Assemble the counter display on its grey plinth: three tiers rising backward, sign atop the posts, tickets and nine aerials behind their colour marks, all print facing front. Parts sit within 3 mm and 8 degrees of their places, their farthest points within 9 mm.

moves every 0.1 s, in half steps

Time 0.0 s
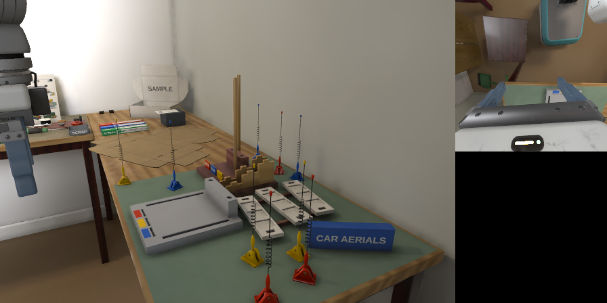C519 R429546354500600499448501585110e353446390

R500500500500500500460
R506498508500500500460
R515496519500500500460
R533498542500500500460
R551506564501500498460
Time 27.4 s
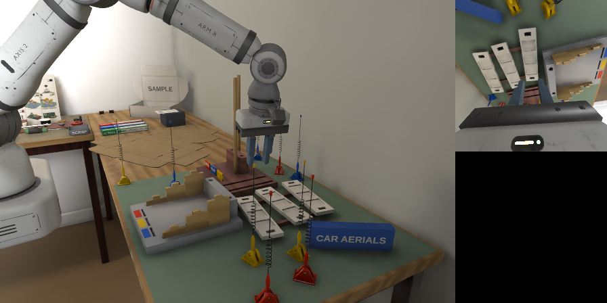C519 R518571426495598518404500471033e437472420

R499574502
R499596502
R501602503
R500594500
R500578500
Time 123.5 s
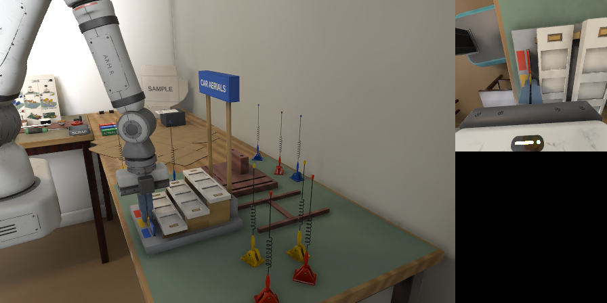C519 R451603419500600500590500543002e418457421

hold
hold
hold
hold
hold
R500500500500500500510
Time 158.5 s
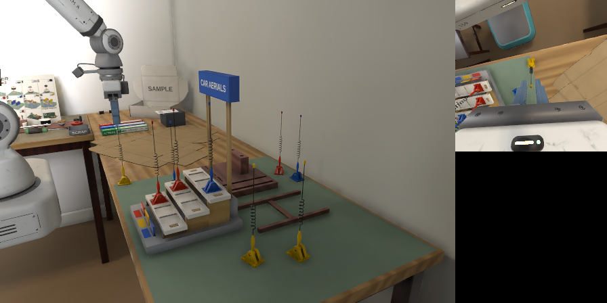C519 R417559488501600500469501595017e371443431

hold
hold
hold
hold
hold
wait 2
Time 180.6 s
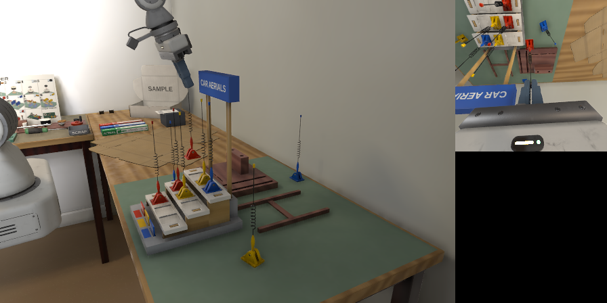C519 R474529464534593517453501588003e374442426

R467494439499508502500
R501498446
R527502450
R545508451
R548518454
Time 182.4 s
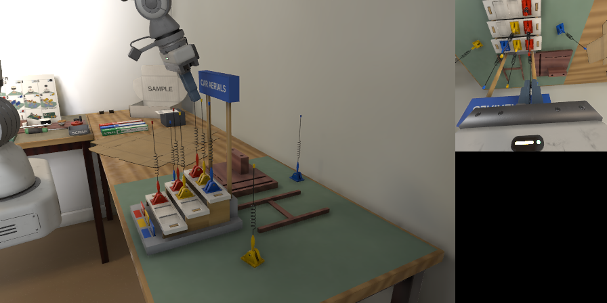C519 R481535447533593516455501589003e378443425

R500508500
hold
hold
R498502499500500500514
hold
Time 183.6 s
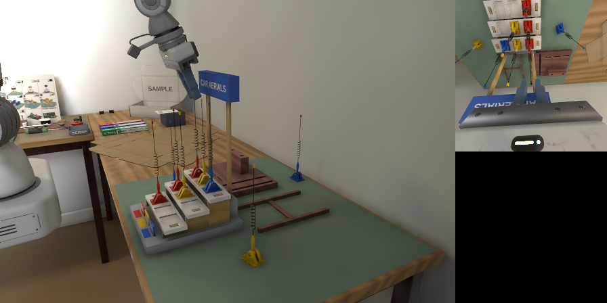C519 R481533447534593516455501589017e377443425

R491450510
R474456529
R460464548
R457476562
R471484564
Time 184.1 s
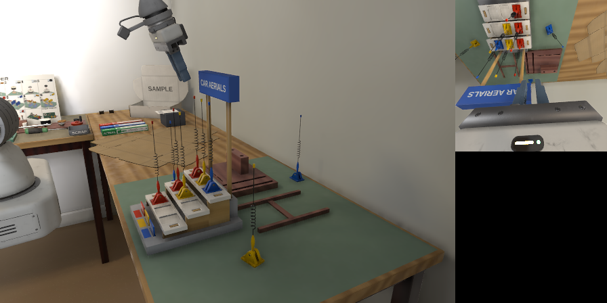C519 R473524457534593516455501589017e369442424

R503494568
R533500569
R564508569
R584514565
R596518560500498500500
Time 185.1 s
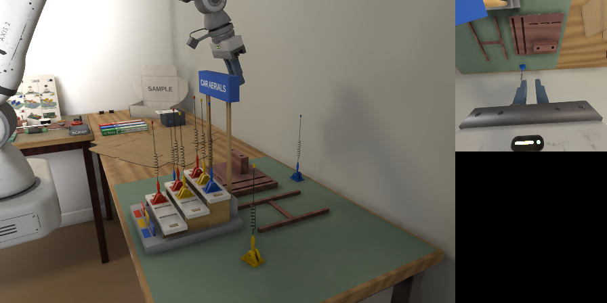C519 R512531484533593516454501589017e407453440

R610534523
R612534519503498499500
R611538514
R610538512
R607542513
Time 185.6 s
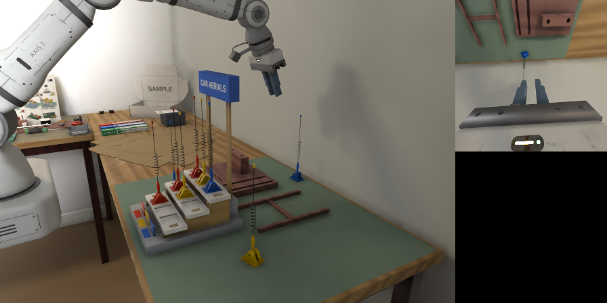C519 R540540488533593517453500588017e431471447

R601544511
R587544509
R572542506
R544534506
R524528503
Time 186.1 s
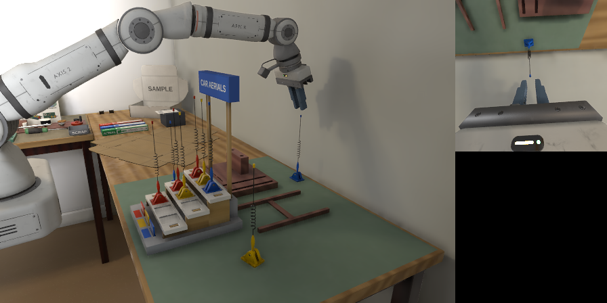C519 R557551490533593517453500588017e449495451

R508512501
R503504499
hold
hold
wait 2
R499508502
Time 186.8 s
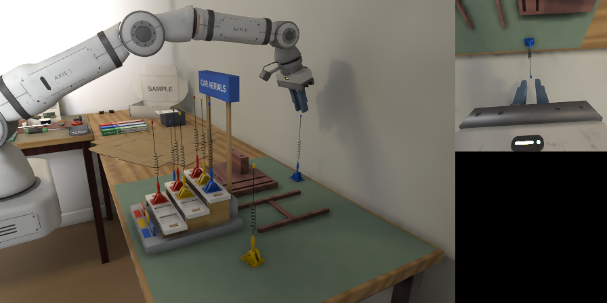C519 R558552490533593517453501588017e450497451

R501516503
R502526501
R500528500
R498526499
R498520499
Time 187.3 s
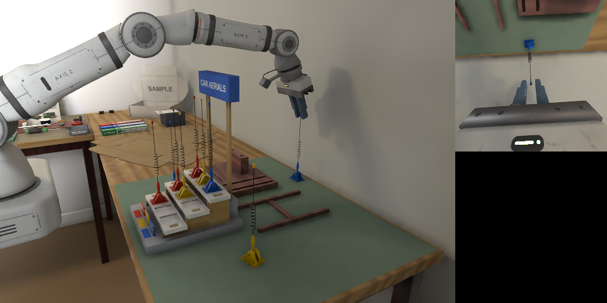C519 R558557491533593517453501588017e450498451

R500510500
hold
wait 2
R500500500500500500483
hold
hold
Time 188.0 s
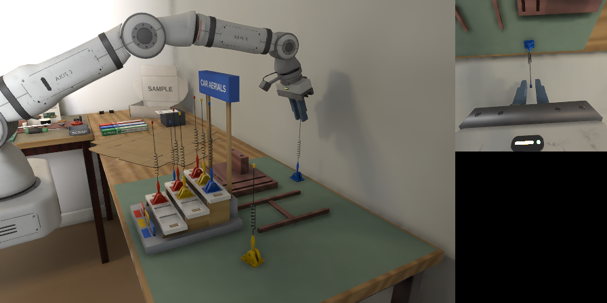C519 R558559491533593517453501588014e451498451

hold
hold
hold
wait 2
R497486495
R494472486500498500500
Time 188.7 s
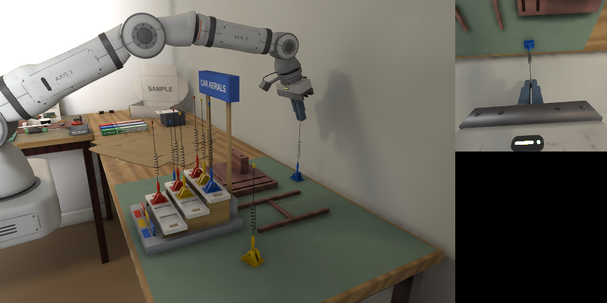C519 R558558490533593517453501588003e450498451

R482456463500494500500
R471450438500490500500
R462448416500482500500
R458450409500472500500
R454454406499466502500
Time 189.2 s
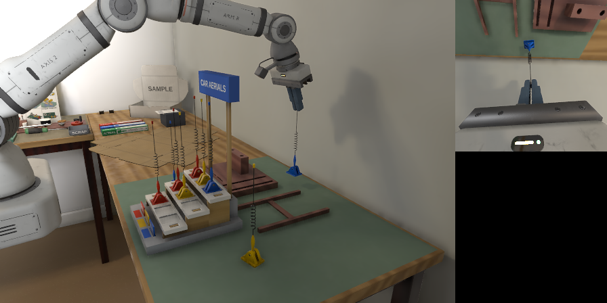C519 R551547475531593521442501582003e443482442

R455456404499462502500
R453458403500460500500
R453460403500460500500
R451460403500460500500
R451462403499460502500
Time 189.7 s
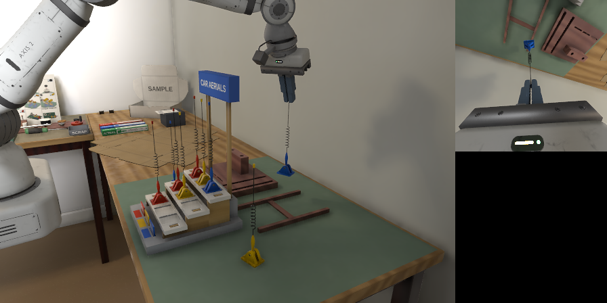C519 R541538454523593529421501561003e434470428

R447466403499460502500
R444468407498460499500
R437470409498460499500
R432472409500460500500
R427478414499460502500
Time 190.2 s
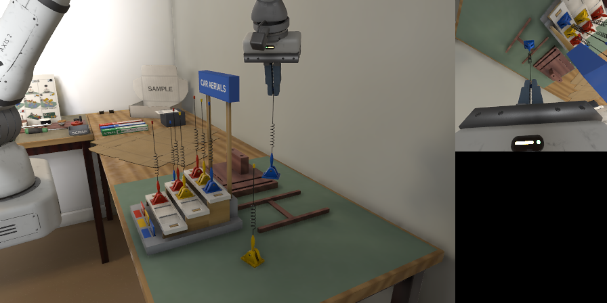C519 R525529428511593535404501527003e427463417

R421484418499460502500
R416490429500462500500
R411496438500464500500
R406506451498464499500
R401512462497464501500
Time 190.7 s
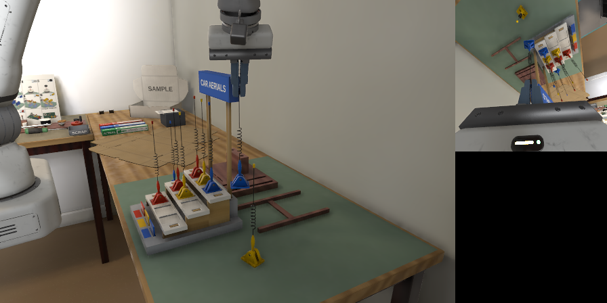C519 R506527412500593537400501498003e415456411

R393520472499462502500
R392524478499462502500
R400526491500464500500
R414524506500470500500
R446518525499478502500
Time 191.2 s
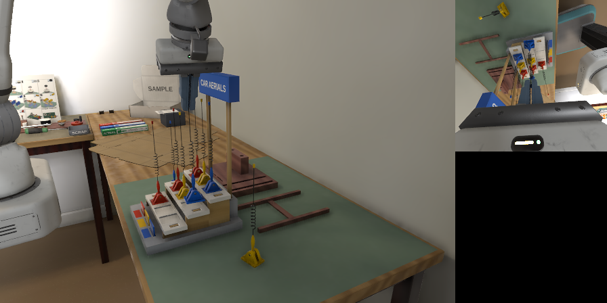C519 R478533407488593534406501465003e401449412

R475514540499486502500
R501518555499490502500
R513522559500492500500
R513526544
R509524524
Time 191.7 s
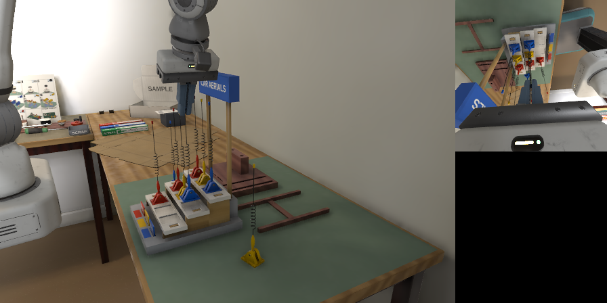C519 R477538418484593532410500457003e402449416

R501516509
hold
hold
hold
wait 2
R500504500
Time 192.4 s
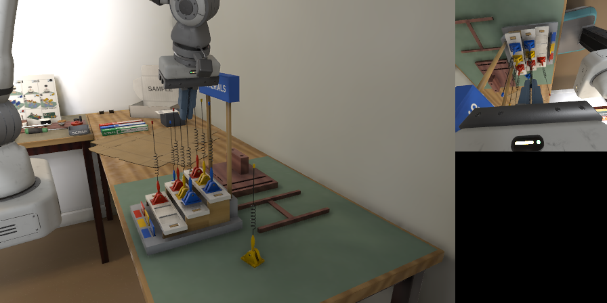C519 R477540420484593533410500457003e402449416

R501508498
R501510498
R500510500
R500510500
R500508500
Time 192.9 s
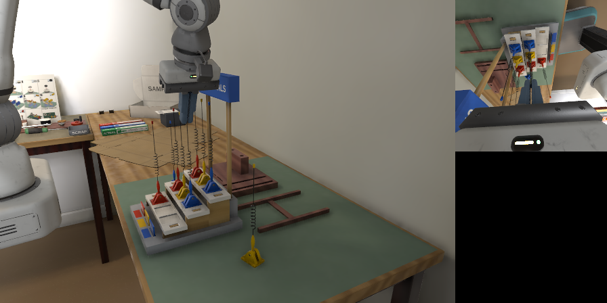C519 R477542420484593533410500457003e403450416

hold
hold
R500500500500498500514
hold
R500500500500500500500
hold
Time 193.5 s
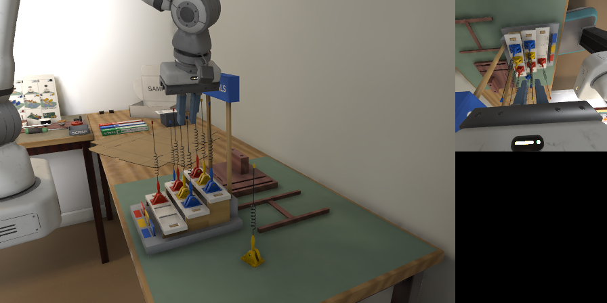C519 R478543419484593533410500456017e404450416

hold
hold
R500484500
R500468500
R503458497
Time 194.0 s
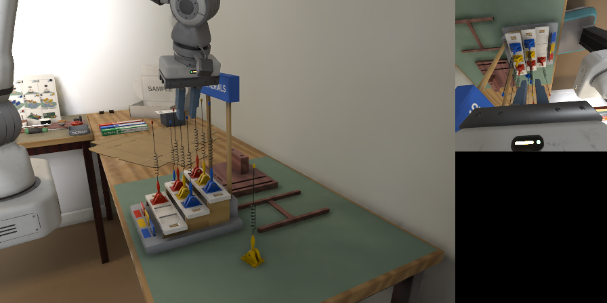C519 R477539419484593533410500457017e403450416

R509460492498502499500
R523474480496506499500
R538490468492510498500
R556510451485518493500
R570524438480526491500
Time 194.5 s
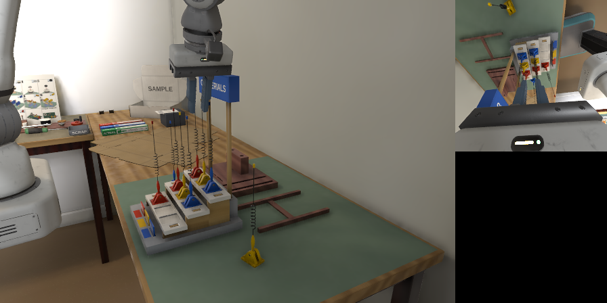C519 R486536412490596527406500465017e405451415

R574532433475530492500
R577540430473532493500
R577544430473532493500
R574546431474532496500
R566546437476528497500
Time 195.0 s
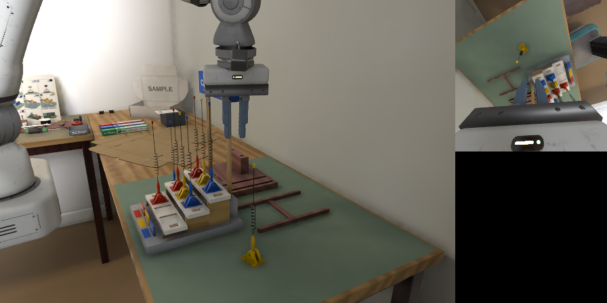C519 R505546395499600507400500491017e418458411

R557544447480522498500
R537536463486514498500
R521528479
hold
R503506499
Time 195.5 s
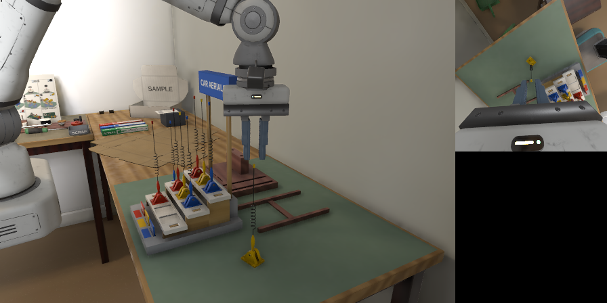C519 R512553388500600499400500500017e426464409

hold
hold
hold
R500506500
R500514500
R500524500
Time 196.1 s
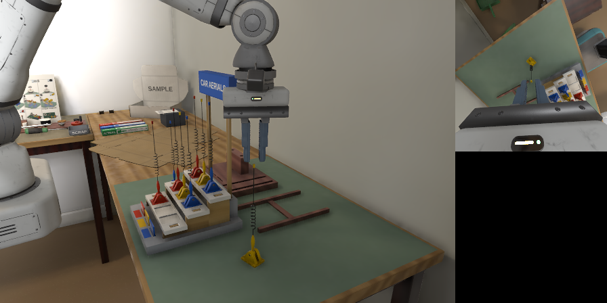C519 R512554388501600499400501500017e427464409

R500526500
R500524500
R498518499
R498510499
hold
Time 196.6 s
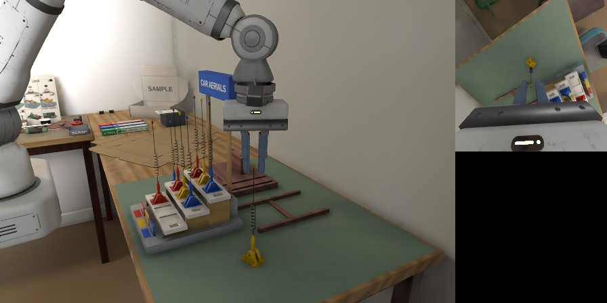C519 R512559388500600499400500500017e428466408

hold
R500500500500500500483
hold
hold
R500498500
hold
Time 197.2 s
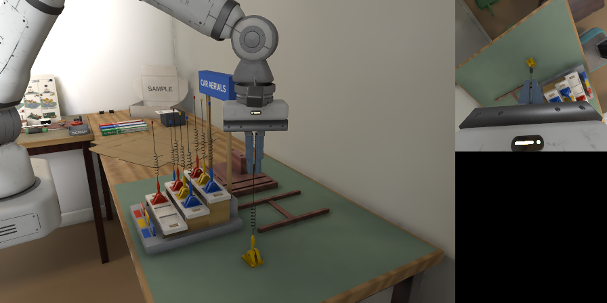C519 R512559388500600499400500500003e428466408

hold
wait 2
R497486501
R493470502500502500500
R480458504500508500500
R464456507500516500500
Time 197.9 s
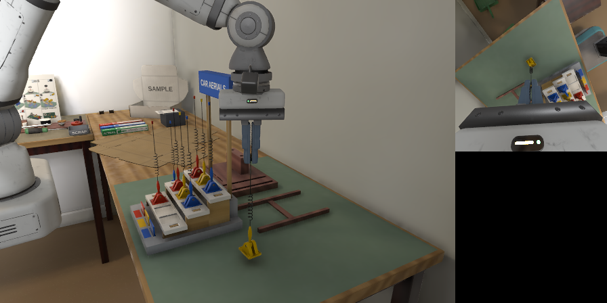C519 R509554389501600499400501503003e425463409

R451462510500526500500
R442468511500534500500
R439478512500538500500
R439482512499540502500
R439486512501540503500
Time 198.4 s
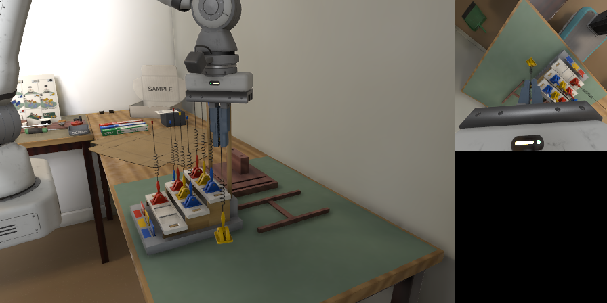C519 R495547392501600499406501533003e412454412

R439488512502540501500
R438490512500540500500
R437490514500540500500
R439492514499540502500
R439494514499540502500
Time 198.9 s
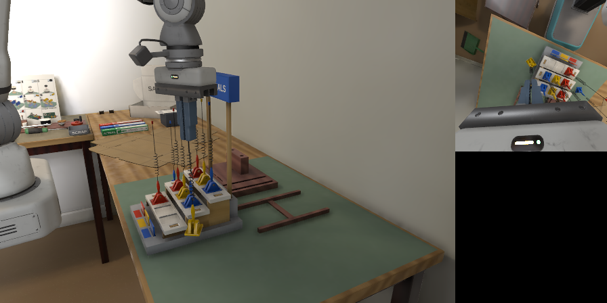C519 R480545395501600499423501563003e399448415

R439494514500538500500
R438494516500538500500
R440494517502540501500
R441494519502540501500
R443494522500540500500
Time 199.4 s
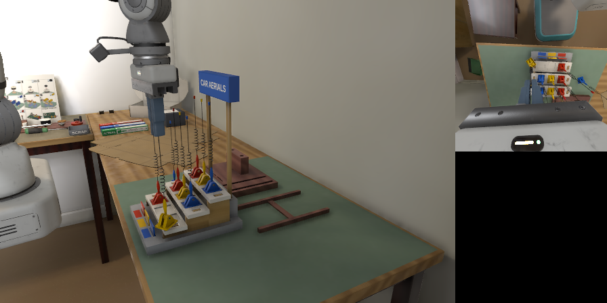C519 R465544399501600499449501586003e385444418

R442494525499540502500
R446494531499540502500
R455494536502538501500
R467494544500536500500
R485496548500534500500
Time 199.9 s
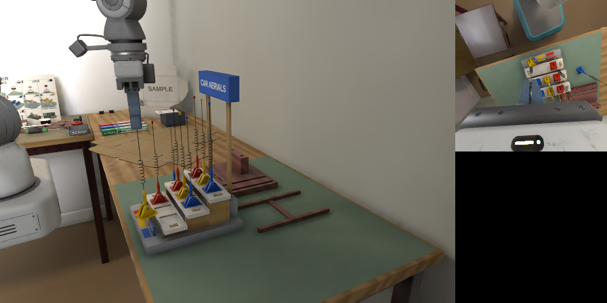C519 R454542408501600499479502598003e372442422

R506500552500536500500
R522502555502536501500
R532508558502532501500
R534514559502526501500
R524520543500516500500
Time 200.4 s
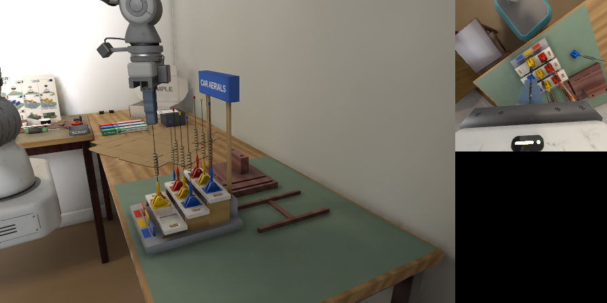C519 R460544422500600499506501600003e376443423

R513520525500508500500
R504512508
R501506503
hold
R500500500
hold
R500500500
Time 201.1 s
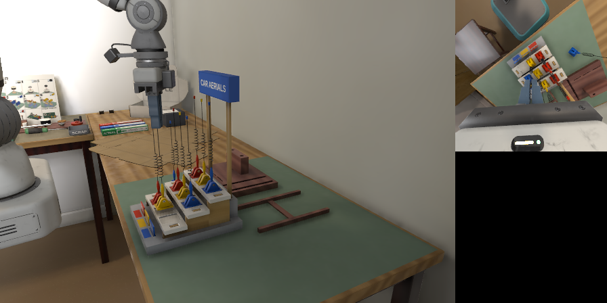C519 R461546424500600499508501600003e379443423

R500504500
R502508501
R502510501
R500510500
R500508500
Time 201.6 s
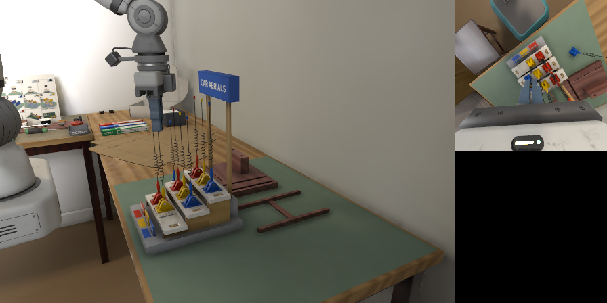C519 R461549424500600499508501600003e380443423

R500506500
R500504500
hold
hold
hold
R501500498500500500514
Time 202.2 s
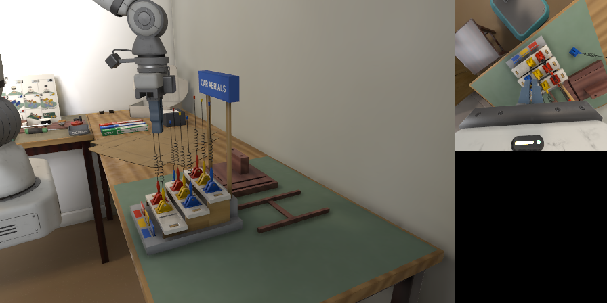C519 R461549424500600499508501600003e381443423

hold
hold
hold
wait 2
R500484500
R499466502
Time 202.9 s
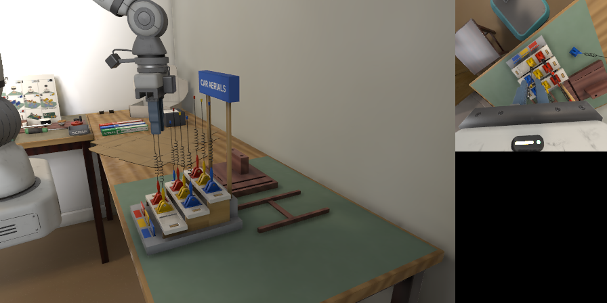C519 R461549424500600499508501600017e381443423

R499454508
R499452516
R499456535
R499462556
R495472580
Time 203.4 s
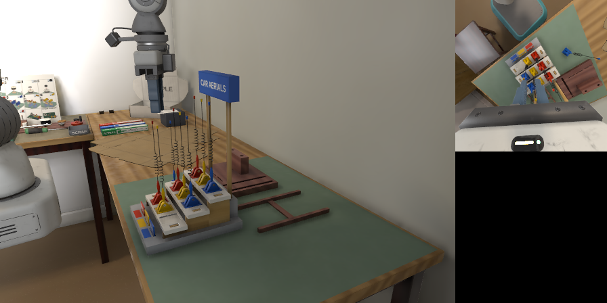C519 R461538430501600499508501600017e375443424

R497482596
R496490606
R495496608502498501500
R495502601
R496510593
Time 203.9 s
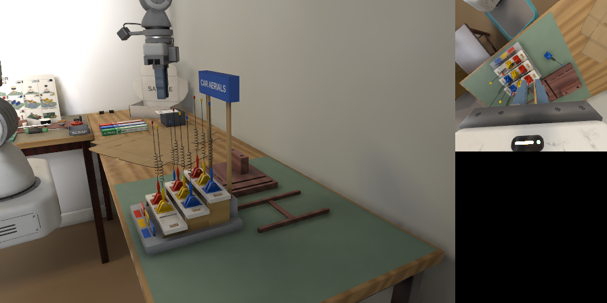C519 R460535455501600499507501600017e378443427

R496520585
R499528577
R498536565
R498542552
R497550537
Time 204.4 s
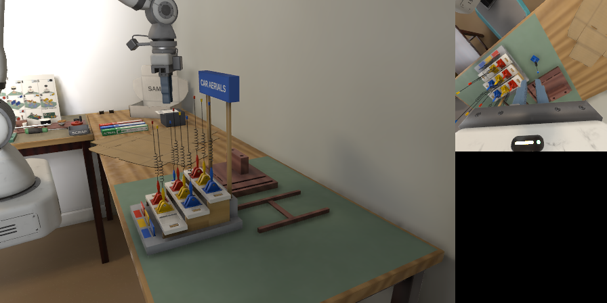C519 R459542474501600499507501600017e385445434

R498554525
R500548515
R500536506501498498500
R499518502
hold
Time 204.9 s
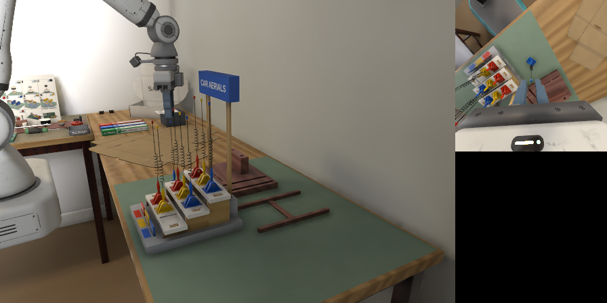C519 R459553477501600500506500600017e390446437

hold
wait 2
R500508500
R500516500
R500524500
R501526498
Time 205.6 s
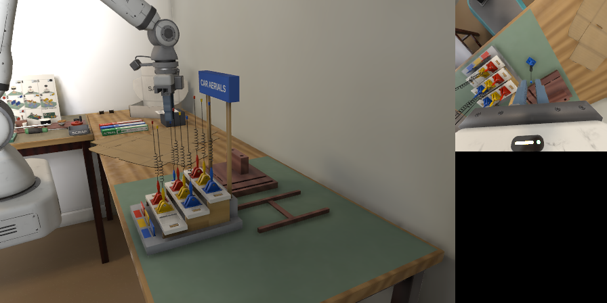C519 R459555477501600500506500600017e391447438

R501526498
R500520500
R500510500
hold
R500500500
